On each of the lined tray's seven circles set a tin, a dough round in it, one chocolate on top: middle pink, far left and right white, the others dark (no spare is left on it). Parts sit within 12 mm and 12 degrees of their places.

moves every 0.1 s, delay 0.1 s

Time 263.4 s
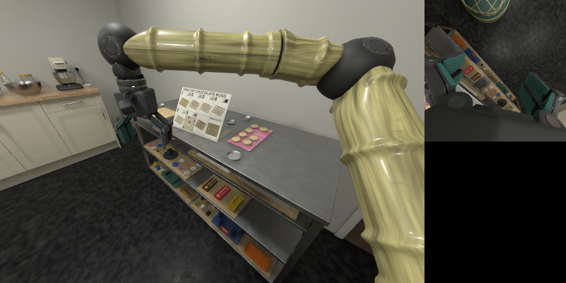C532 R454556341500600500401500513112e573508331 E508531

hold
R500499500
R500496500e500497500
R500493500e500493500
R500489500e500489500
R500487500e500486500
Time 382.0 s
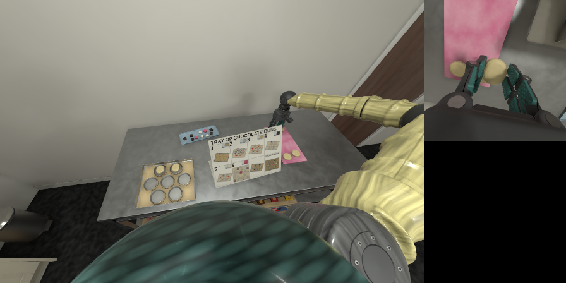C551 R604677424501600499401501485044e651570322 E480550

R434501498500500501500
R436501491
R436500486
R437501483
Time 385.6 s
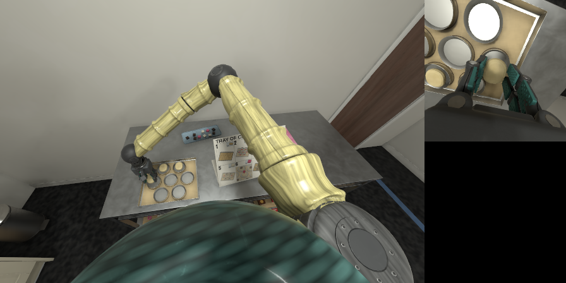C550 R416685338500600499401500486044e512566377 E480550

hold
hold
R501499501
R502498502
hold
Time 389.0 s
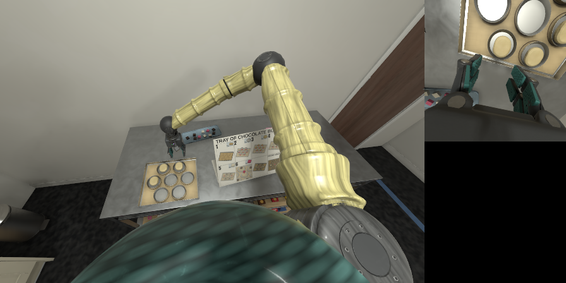C550 R452677378500600500401500488062e553558383 E480550

R553499540500506499500e552500495
R554500536500507500500
R558500532500508500500
R560499528501508499500
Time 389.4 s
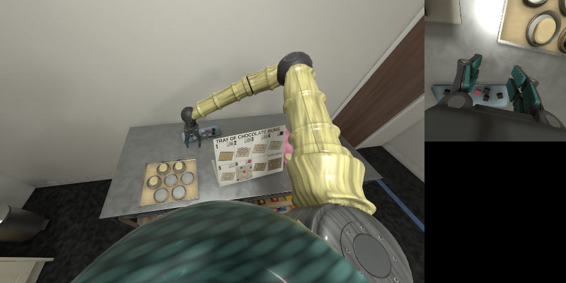C550 R476677395500600500400500497062e575557381 E480550

R561499523501508499500
R561499520500509499500
R563499518500510500500e553503480
R564499518500510500500e552505478
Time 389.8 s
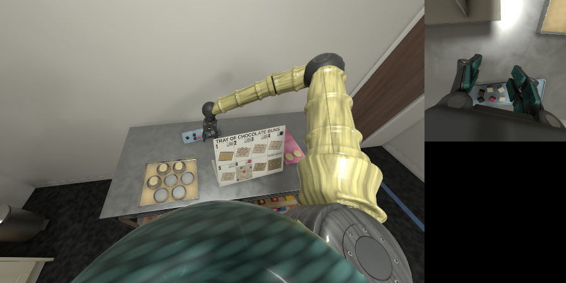C550 R503677405500600500401500511062e598556375 E480550

R564500517500510499500
R563500517500510499500
R562499517500510499500
R563499517500510499500
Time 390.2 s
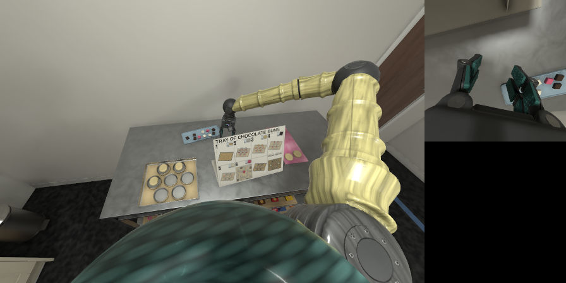C550 R531677412500600500403500526062e620558364 E480550

R564499517500510499500
R564499517500511500500e535509473
R563499518501511500500e534510472
R563499517501510499500e529508474
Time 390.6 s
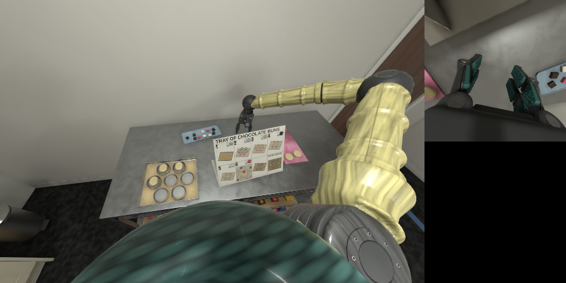C550 R559676420500600500409500541062e636560352 E480550

R563499517500510499500e525506476
R563499517500511499500e523508477
R564499515500510499500
R565500511500509499500
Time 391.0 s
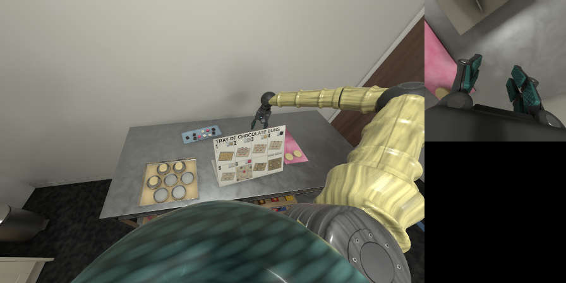C550 R587676428500600500416500555062e648564341 E480550

R564499500500510499500
R561499486501510499500
R553498468501509499500
R542499452500508500500
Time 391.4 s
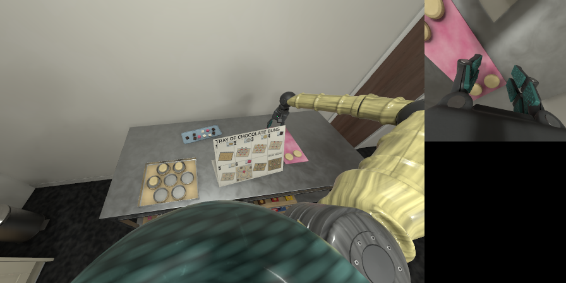C550 R614676425500600500425500566062e659568328 E480550

R530500442500507500500
R520502438500507499500
R514507438500507499500e522532436
R511513440499506499500
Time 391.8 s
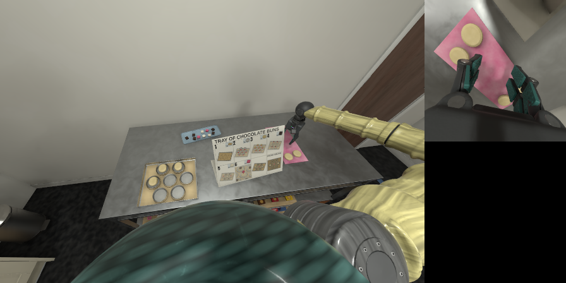C551 R625678400500600501433499574062e671582299 E480550

R507518452499504499500
R502521469500503500500
R498515485
R496505495
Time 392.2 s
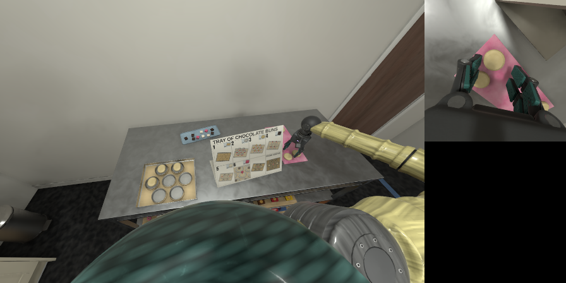C551 R626687382500600501437499578062e673591278 E480550

hold
hold
R497499498
hold
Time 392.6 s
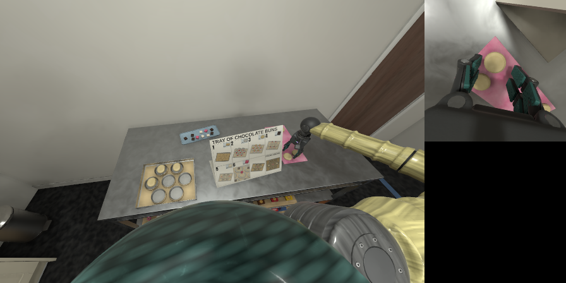C551 R625687381500600501437499578062e672591277 E480550

hold
R497501499
R497501499
R498501499
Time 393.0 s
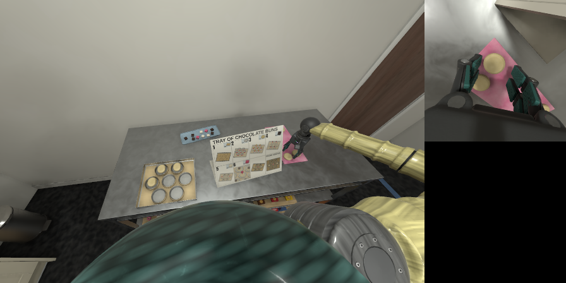C551 R625687381500600501437500578062e674591277 E480550

hold
hold
R502509499499500500504
R504517499
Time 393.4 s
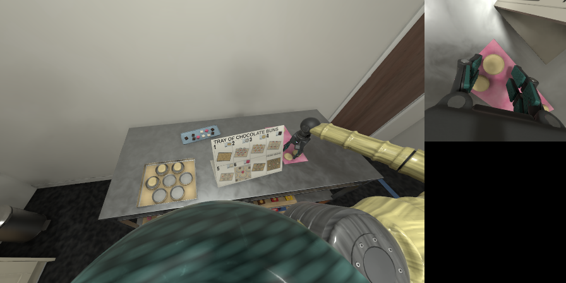C551 R627687381500600500437500578062e675591278 E480550

R504523500
R503525500
R502521500
R501514500
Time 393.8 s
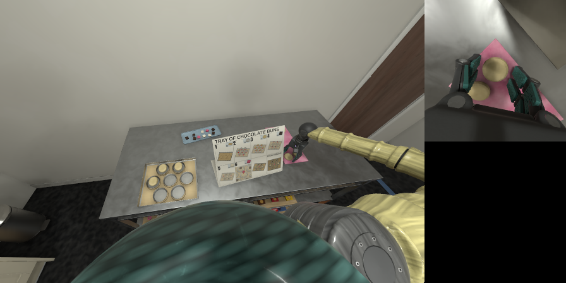C550 R630696382500600499437501578066e677589283 E480550

R501507500
hold
hold
hold
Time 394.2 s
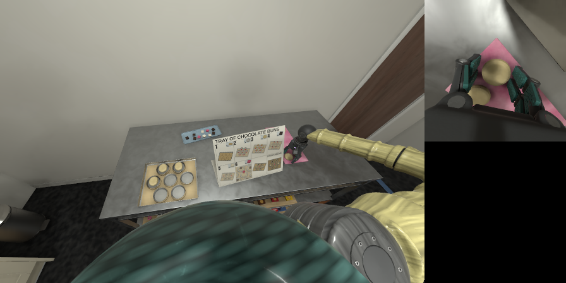C550 R631699382500600500437501578066e677588285 E480550

hold
hold
R499498500
hold
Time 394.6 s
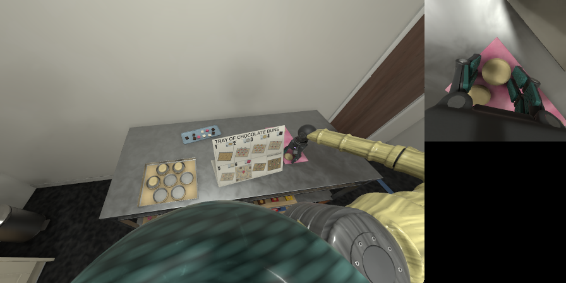C550 R630699382500600500437500578066e676588284 E480550

hold
hold
R498499499500500500478
hold
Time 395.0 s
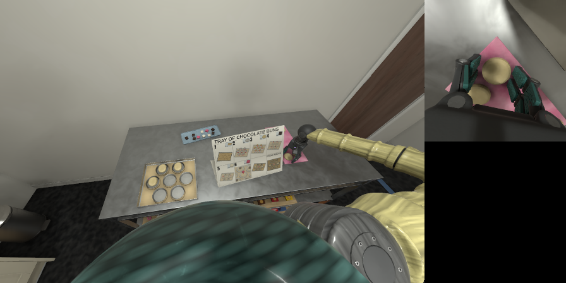C551 R629699382500600500437500578066e675589284 E480550

hold
hold
R498501499500500500497
R499500499
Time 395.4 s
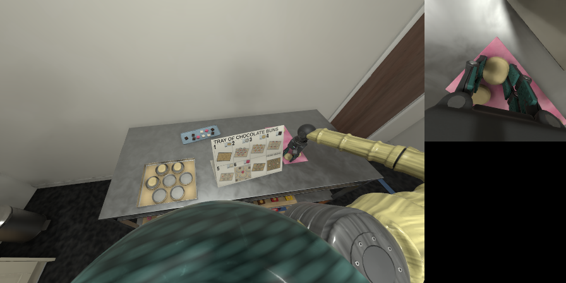C551 R628699381500600500437500578043e674589283 E480550

R499493499
R498482500
R496469508500499500500
R493458521500497500500
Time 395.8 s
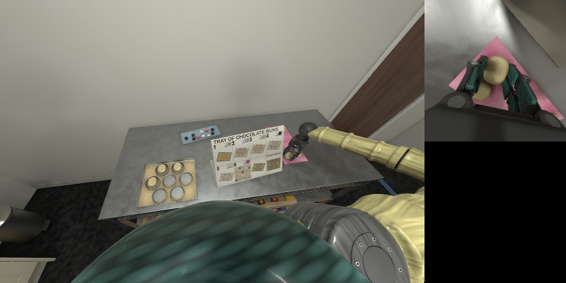C551 R628693382500600500437500578042e674590281 E480550

R488458537500496500500
R484469551500494500500
R482483559500493499500
R481491563500493499500
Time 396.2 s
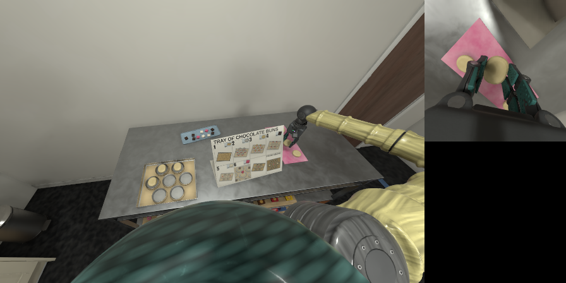C551 R623678400499600500432500573042e672585292 E480550

R477496561500492500500
R472499558500491500500
R462499551501491500500
R450499540501491500500
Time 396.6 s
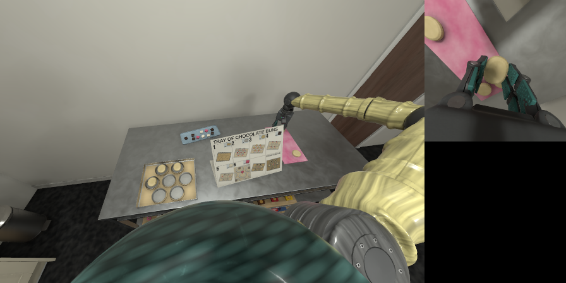C551 R612677426500600499423501564042e657570322 E480550

R441499523501490499500
R435499508501489499500e473496530
R433500494501489500500
R434500486501490501500
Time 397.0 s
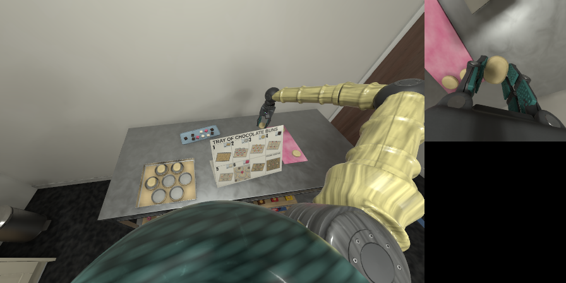C551 R586677434501600499414501552042e641563341 E480550

R435500483501490501500
R436501482500489500500
R436502482499489500500
R439502483499489501500
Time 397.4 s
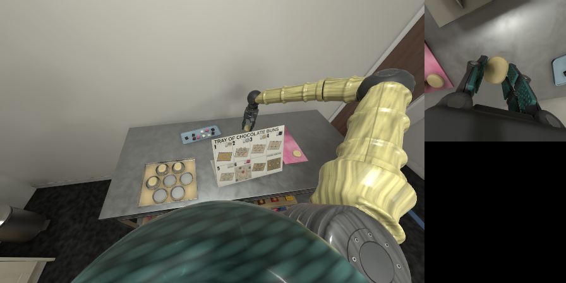C551 R560676428501600500407501537042e634560352 E480550

R440502484500489501500
R442502484500489501500
R442502484500489501500e467498521
R438500483500490501500e465501521
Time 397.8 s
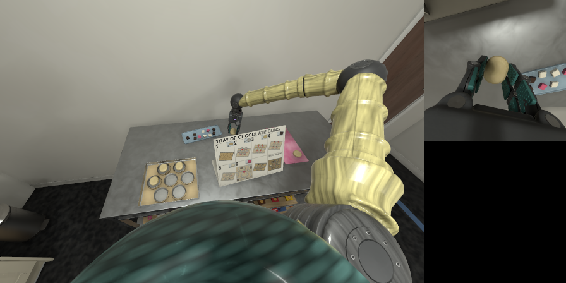C550 R536677422501600500402501521042e622557362 E480550

R434498482500490501500e459498522
R435499481500490500500e456496521
R435499481500491500500
R437500482500491501500
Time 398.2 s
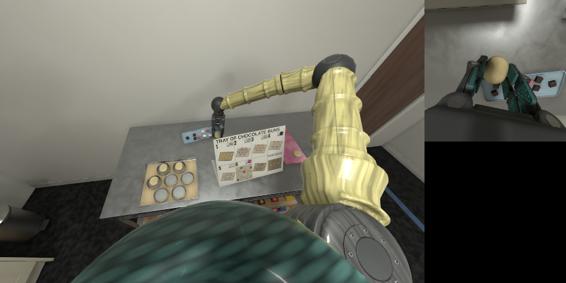C550 R509677414501600500400501506042e605556372 E480550

R438500481500491501500
R438499477500492501500
R440499471500493500500
R444499465500494500500
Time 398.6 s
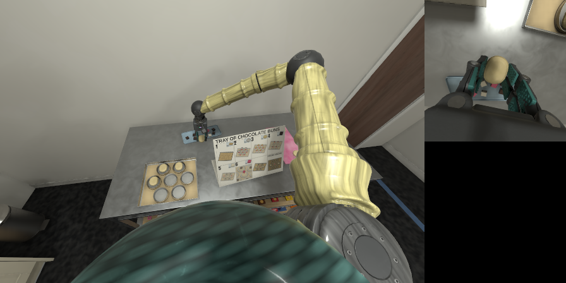C550 R481677405500600500400500494042e583555379 E480550

R450500458500495501500
R456500453500496501500e464502505
R461499448500497500500e465500503
R465499443
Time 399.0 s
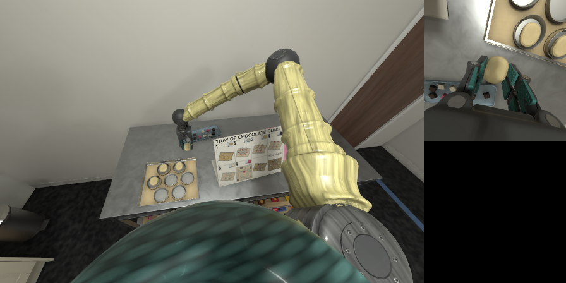C550 R460677386501600500401501487042e564556382 E480550

R470501442
R472502440
R474506441
R475511442
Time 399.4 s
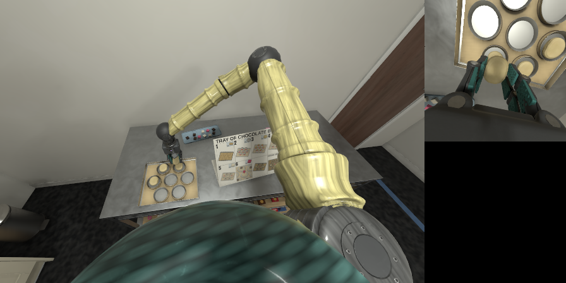C550 R447678361501600501401501486042e547554382 E480550

R479515453
R486518468499500501500
R494515484e488516500
R498508494
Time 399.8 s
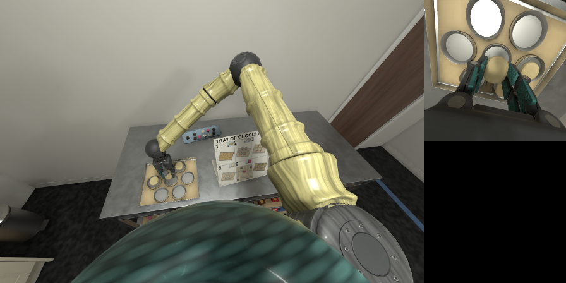C550 R440684343500600500401500486042e532558382 E480550

hold
hold
hold
hold
